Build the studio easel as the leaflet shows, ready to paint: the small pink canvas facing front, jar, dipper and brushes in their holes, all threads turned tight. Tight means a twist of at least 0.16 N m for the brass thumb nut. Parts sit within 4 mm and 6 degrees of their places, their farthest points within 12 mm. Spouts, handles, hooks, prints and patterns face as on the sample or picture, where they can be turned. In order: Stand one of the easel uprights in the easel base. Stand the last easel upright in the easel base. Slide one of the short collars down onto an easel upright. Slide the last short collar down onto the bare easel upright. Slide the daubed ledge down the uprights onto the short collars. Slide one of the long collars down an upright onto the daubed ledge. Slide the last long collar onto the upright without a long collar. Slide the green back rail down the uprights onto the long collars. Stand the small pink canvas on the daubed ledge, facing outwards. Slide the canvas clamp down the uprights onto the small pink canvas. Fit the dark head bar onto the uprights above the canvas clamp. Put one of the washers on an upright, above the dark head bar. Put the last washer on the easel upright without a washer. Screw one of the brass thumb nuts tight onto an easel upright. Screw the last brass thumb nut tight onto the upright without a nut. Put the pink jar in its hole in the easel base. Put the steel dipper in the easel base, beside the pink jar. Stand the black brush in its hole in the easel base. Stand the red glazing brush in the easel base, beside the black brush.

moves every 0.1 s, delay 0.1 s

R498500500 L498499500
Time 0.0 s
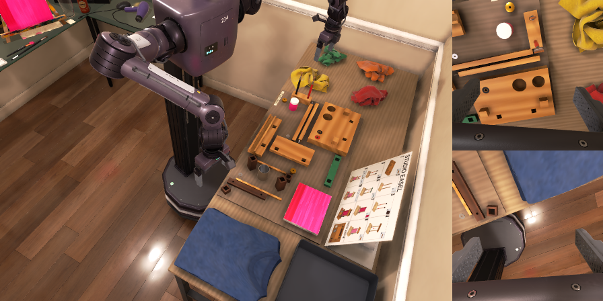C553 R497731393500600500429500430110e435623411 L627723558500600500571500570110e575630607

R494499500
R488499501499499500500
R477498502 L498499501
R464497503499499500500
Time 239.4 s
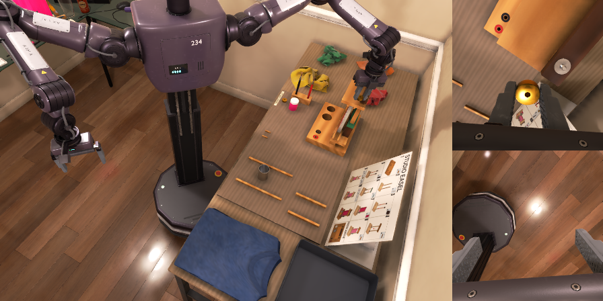C553 R393718392500600500404500471110e352620448 L651723485499600500600501499027e590628521

hold
hold
hold
hold
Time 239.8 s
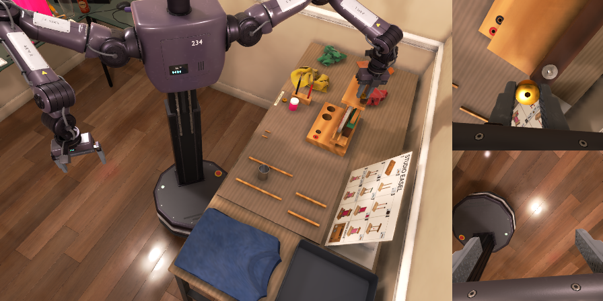C553 R393718392500600500404500471110e352620448 L653722486500600500600500499027e590628521

hold
L498499501
L497499501
hold
hold
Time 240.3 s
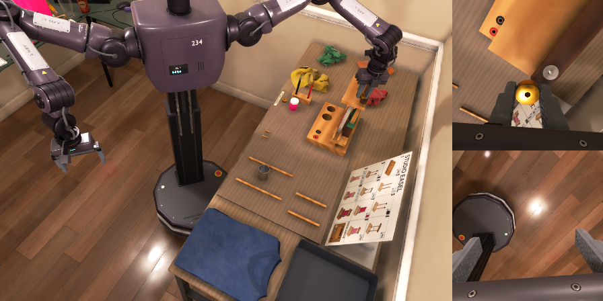C553 R393718392500600500404500471110e352620448 L653723486500600500600500500027e590628521

hold
L504497505
L510496509
L514498511
L514500511
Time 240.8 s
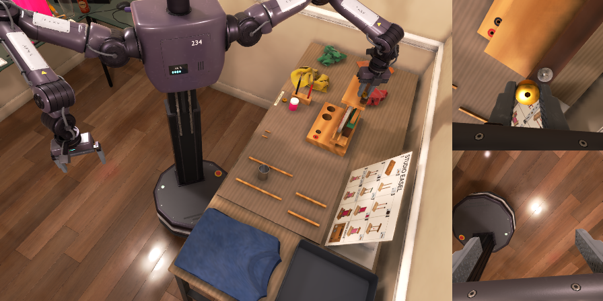C553 R393718392500600500404500471110e352620448 L655722488500600500600500499027e591628520

L508502507
L502502503
L499501501
hold
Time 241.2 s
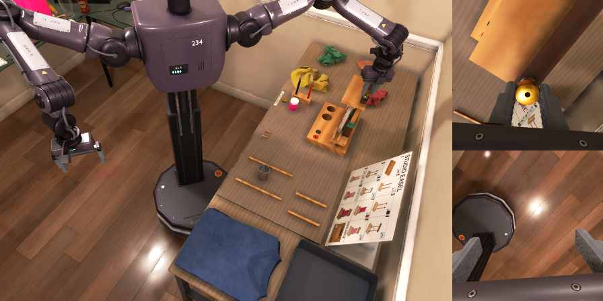C553 R393718392500600500404500471110e352620448 L660723491500600500600500499027e592630518

hold
hold
L498501501
L498502501499500500500
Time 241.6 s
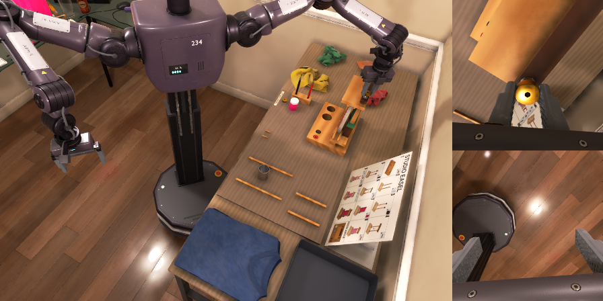C553 R393718392500600500404500471110e352620448 L660723491500600500600500499027e592630518

L499503501
L499502501
L498501501
hold
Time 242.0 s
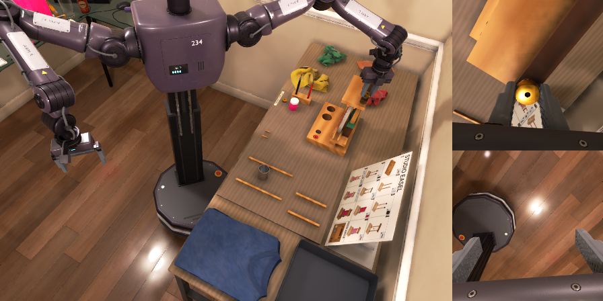C553 R393718392500600500404500471110e352620448 L660725491500600499600500499027e593631518

hold
hold
L499500501500523499500
L499500501500546499500
L499500501500553499500
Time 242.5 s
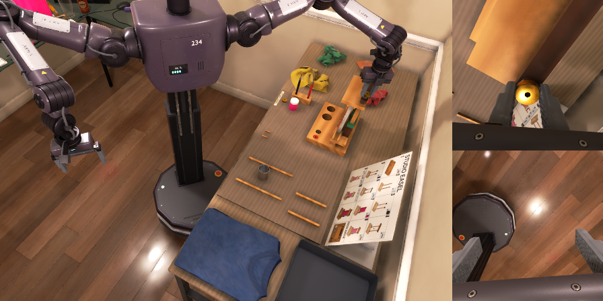C553 R393718392500600500404500471110e352620448 L660725491500600499599499485027e592630518

L499500500500553499500
L499500500501554499500
L499500501500553499500
L499500501500553499500
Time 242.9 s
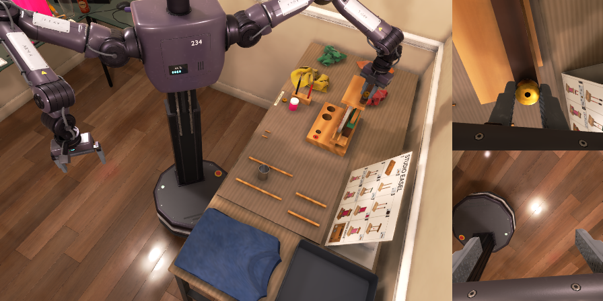C553 R393718392500600500404500471110e352620448 L660725491500600500557499418027e591624514

L499500501500553499500
L499500501500553499500
L499500501500553499500
L499500501500553499500
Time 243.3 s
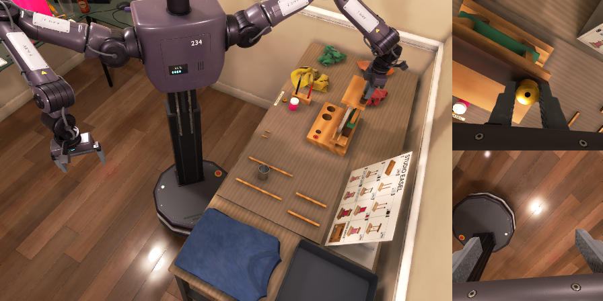C553 R393718392500600500404500471110e352620448 L660725491501600499479499402027e590619509

L499500501500553499500
L499500501500553499500
L499500501501553499500
L499500501501553499500
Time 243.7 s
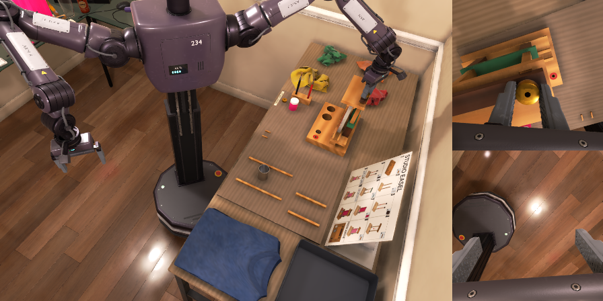C553 R393718392500600500404500471110e352620448 L660725491501600499414500449027e588615502

L500500501500553499500
L500500501500553499500
L500500500501553499500
L500500500500553499500
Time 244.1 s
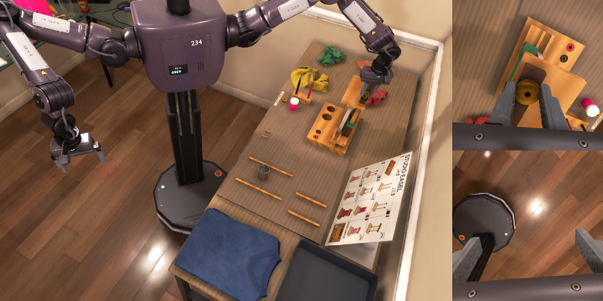C553 R393718392500600500404500471110e352620448 L660725491500600499404501528027e588614495

L500500501500550499500
L499500501500530499500
L500500501500510499500
hold
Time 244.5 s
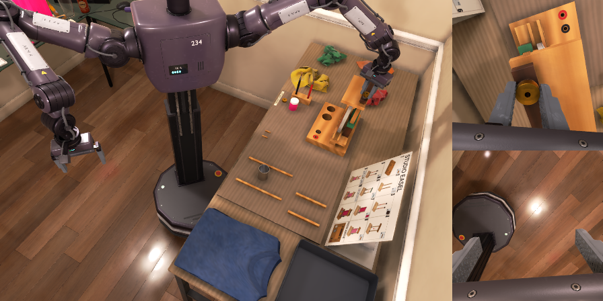C553 R393718392500600500404500471110e352620448 L659725491500600499442501581027e588615489

hold
L500500500500499500510
hold
hold
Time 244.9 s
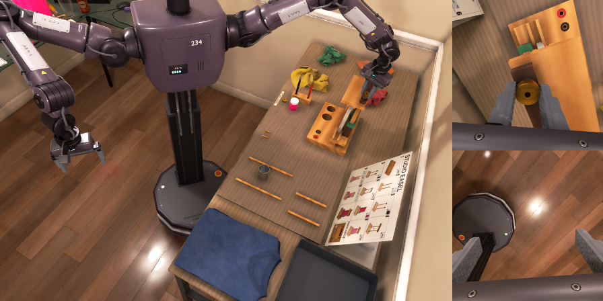C553 R393718392500600500404500471110e352620448 L660725491500600500443501582027e588615489

L499500501
hold
hold
hold
hold
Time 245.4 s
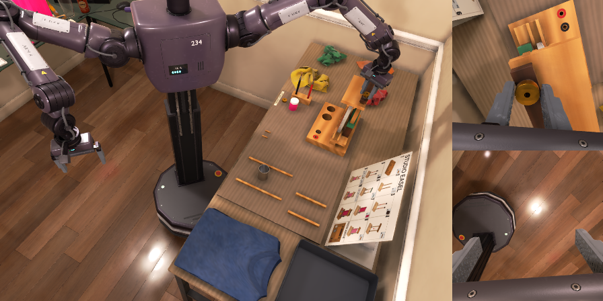C553 R393718392500600500404500471110e352620448 L660725491500600500443501582036e588615489

L499499501499496499500
L499499501499477500500
L499499501500456500500
L499499501500447500500
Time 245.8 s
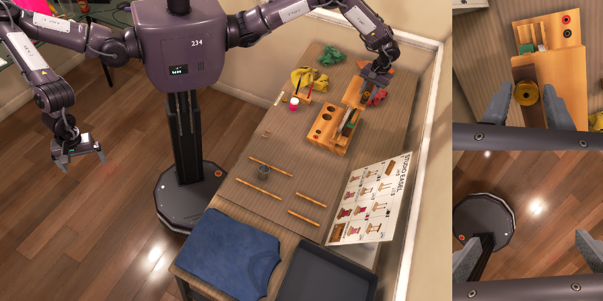C553 R393718392500600500404500471110e352620448 L660725491501600499425501566037e588615490

L498499500499446500500
L499499500499446500500
L499499501500446501500
L499498501500446501500
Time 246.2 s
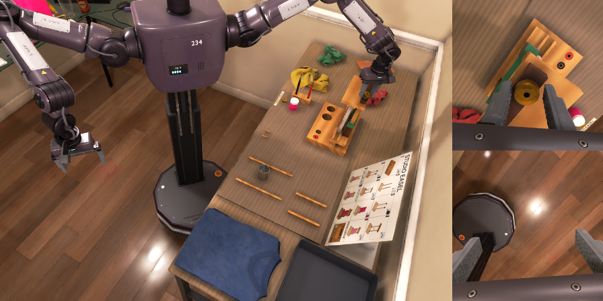C553 R393718392500600500404500471110e352620448 L660725491501600499401501488037e588614498

L499499500500446500500
L499499500500446500500
L498499501500446500500
L498499501499446500500
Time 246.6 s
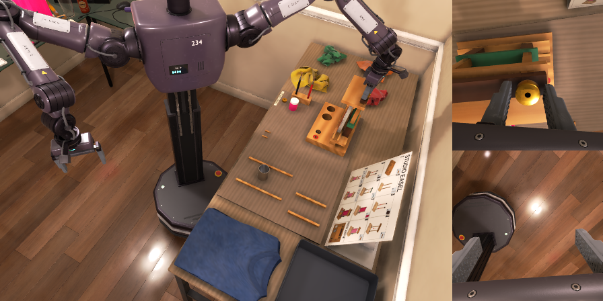C553 R393718392500600500404500471110e352620448 L660725491501600499442500418037e589617504

L499499501499447500500
L499499501500447501500
L499499501500446501500
L499499501500446500500
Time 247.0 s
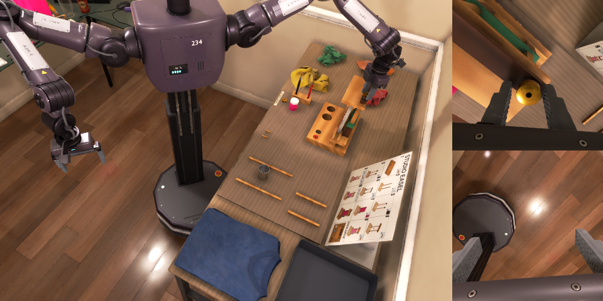C553 R393718392500600500404500471110e352620448 L660725491500600499521499402037e590621511

L498499501500446500500
L498499501500446500500e502511508
L498499501500446501500
L499498501499446500500
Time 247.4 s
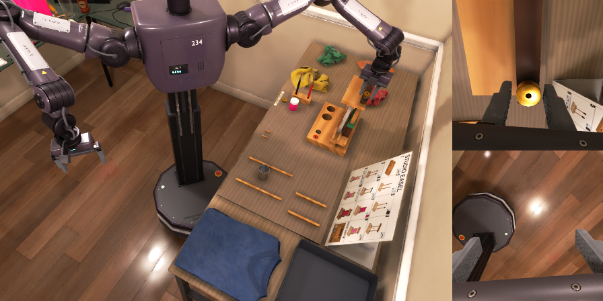C553 R393718392500600500404500471110e352620448 L660725491501600499587499450037e592627516

L498499500499446500500
L498499501500446501500
L498499501500446501500
L498499501500446500500
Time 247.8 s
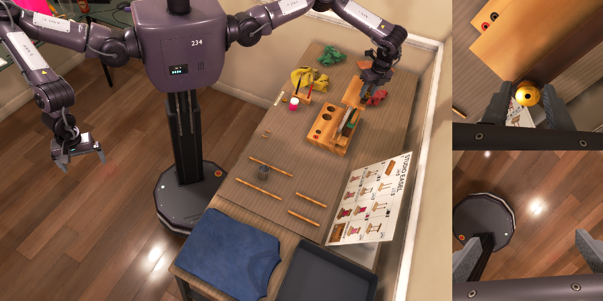C553 R393718392500600500404500471110e352620448 L660725491501600499595500531037e593633519

L498499501499446500500e501503501
L499499501499446500500e500497498
L498499501500446501463
L498499500499446501500e501504500
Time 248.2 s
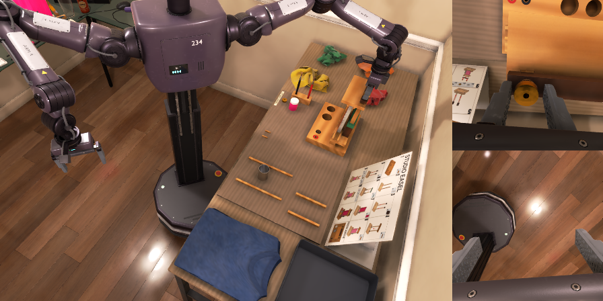C553 R393718392500600500404500471110e352620448 L660725491501600499541500591037e593635520

L499499500499450500500
L498499501500469500500
L498499501500489500500
hold
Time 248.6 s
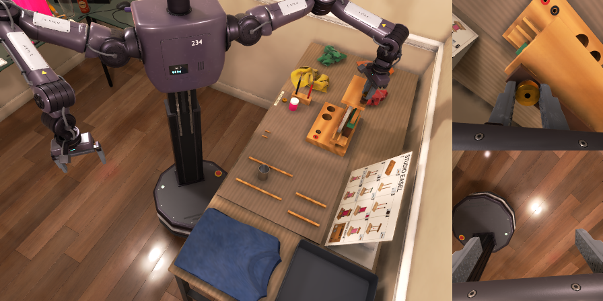C553 R393718392500600500404500471110e352620448 L660725491501600499484501599027e593637521

hold
L498499501500524500500
L498499501500547499500
L498499501500554499500e498485494
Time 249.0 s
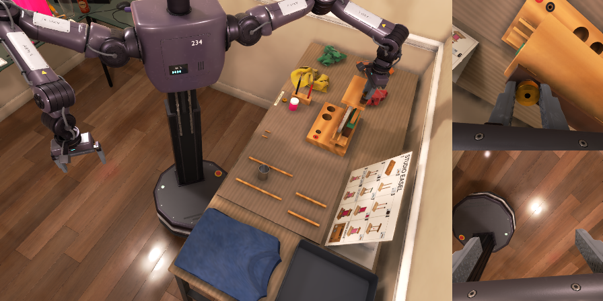C553 R393718392500600500404500471110e352620448 L660725491501600499508501600027e593636521

L499499501501554499500
L499499500501554499500
L499499500501554499500
L499499501501555499500
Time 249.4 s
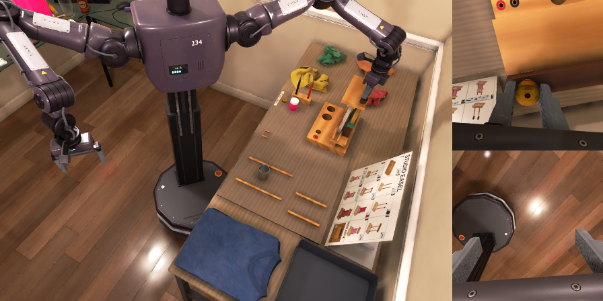C553 R393718392500600500404500471110e352620448 L660725491501600499579500561027e592630518

L499499501500555499500
L499499501500554499500
L499499501501554499500
L499499501501555499500e497485485
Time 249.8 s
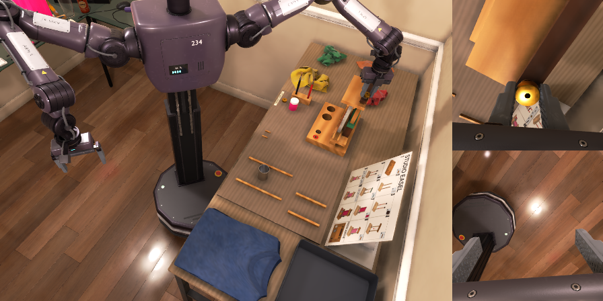C553 R393718392500600500404500471110e352620448 L660725491500600499598500482027e591625514

L499499500500555499500
L499499500500554499500
L499499500500554499500
L499499501500554499500
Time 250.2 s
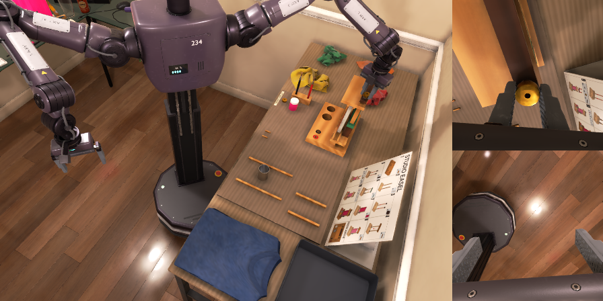C553 R393718392500600500404500471110e352620448 L660725491500600500552500415027e590619507

L499499501500554499500
L499499500499554499500
L499500500499555499500
L499500500500555499500
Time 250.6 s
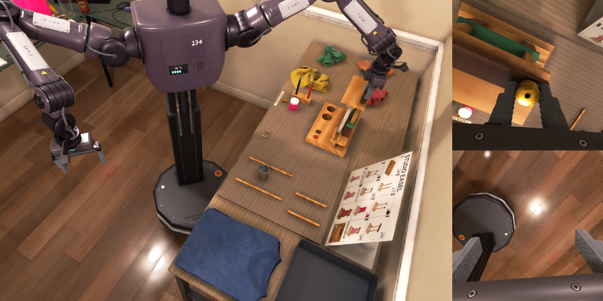C553 R393718392500600500404500471110e352620448 L660725491500600500471500404027e589616501

L498500501500554499500
L499500501500554499500
L499500501500554499500
L500500501500554500500e501504480
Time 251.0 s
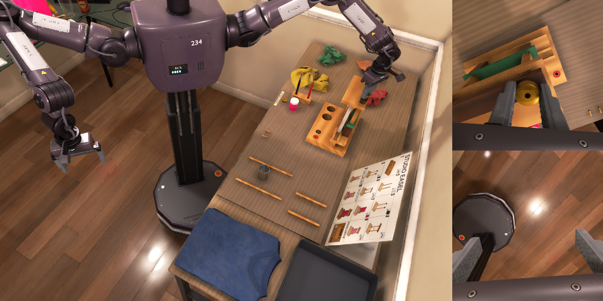C553 R393718392500600500404500471110e352620448 L660725491501600499409500458027e588614494

L500500501501554499500
L500500501500554499500
L499500501500554499500
L500500501500554499500
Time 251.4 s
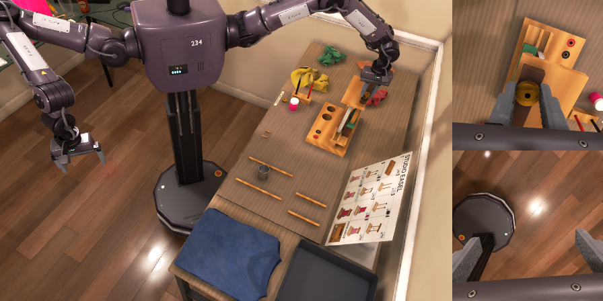C553 R393718392500600500404500471110e352620448 L660725491500600499408501539027e588616486

L500500500500550499500
L500500500500531499500
L500500500500511499500
hold
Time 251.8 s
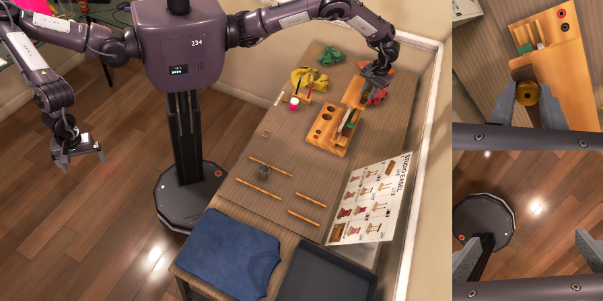C553 R393718392500600500404500471110e352620448 L660725491500600500445500584027e589619481

hold
L500500501499499499510
hold
hold
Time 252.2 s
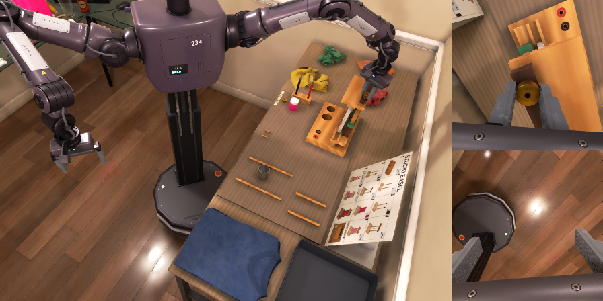C553 R393718392500600500404500471110e352620448 L660725491500600499445501584027e589619481

hold
hold
L499498501500500500500
L498498501500496500500
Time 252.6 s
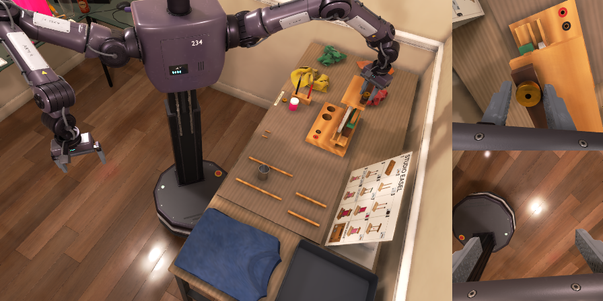C553 R393718392500600500404500471110e352620448 L660726491501600499445501584037e589619481

L498499501500478500500
L499499500500458500500
L499499501499450500500
L499499501499448500500
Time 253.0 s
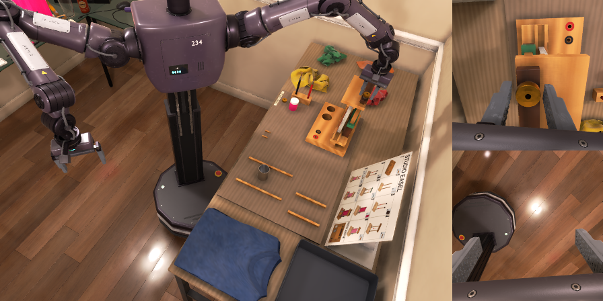C553 R393718392500600500404500471110e352620448 L660725490501600499415501553037e589617483

L498499501500448501500
L498499501500448501500
L499499500500449500500
L499499500500449500500
